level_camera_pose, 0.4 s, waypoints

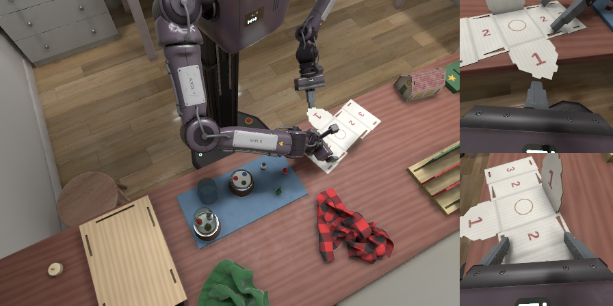R 347 953 499, 59 75 30, 46 0 -89, 104. L 325 979 704, 16 67 -72, -98 0 -22, 0. Base. Camera 970, -1 89 45, 100 1 0
R587738375559575530546500411104 L581745426516567428402500478000 B500500500

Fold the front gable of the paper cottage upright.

R586741375558576530545500411104 L581738421516567428402500478000
